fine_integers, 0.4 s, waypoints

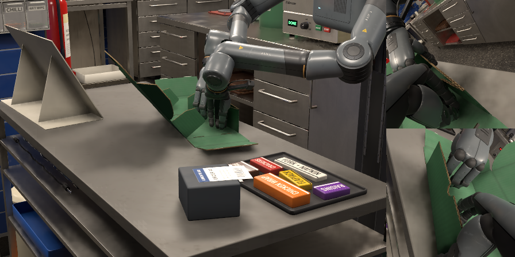R 497 -65 863, -6 -9 -99, 62 77 -11, 60, tips 18 10 124, 27 89 124, 6 84 125, -16 81 121. L 516 71 861, -2 -7 -100, 31 95 -8, 0, tips 16 -40 123, 24 -51 125, 6 -50 124, -13 -51 121. Base. Camera 1138 1727 1404, -29 -91 -30, -95 31 -1
49718,-6452,86286,-10354,-29353,1616,6041,1791,968,12370,2746,8934,12428,560,8384,12458,-1561,8064,12087,51589,7103,86139,-4865,-30907,1205,0,1634,-4031,12280,2383,-5115,12467,560,-5042,12442,-1293,-5105,12073,0,0,0

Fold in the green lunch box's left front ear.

49614,-6757,85548,-10294,-29231,2054,5833,1716,1042,12372,2745,8631,12464,560,8311,12466,-1595,8040,12086,53025,7977,93028,-1914,-31240,1342,0,1725,-4290,12202,2387,-4870,12431,560,-4991,12417,-1309,-5184,12078,6,0,0
